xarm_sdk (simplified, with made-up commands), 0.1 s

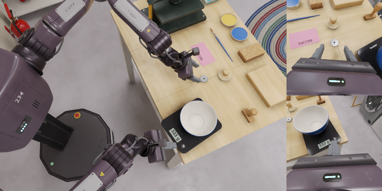R 635 111 85, 64 38 -67, 51 -86 0, 0. L 635 461 64, 63 26 -73, 38 -92 0, 66. Camera 604 -41 935, -17 33 -93, 93 37 -4
right.set_servo_cartesian([634.9, 111.1, 84.6, -179.9, -48.0, 30.8])
right.set_gripper_position(0)
left.set_servo_cartesian([634.7, 460.9, 63.8, 180.0, -42.9, 22.5])
left.set_gripper_position(513)

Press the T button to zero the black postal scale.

right.set_servo_cartesian([639.9, 113.6, 80.6, -180.1, -48.0, 31.0])
right.set_gripper_position(12)
left.set_servo_cartesian([634.8, 460.9, 63.8, 180.0, -42.9, 22.5])
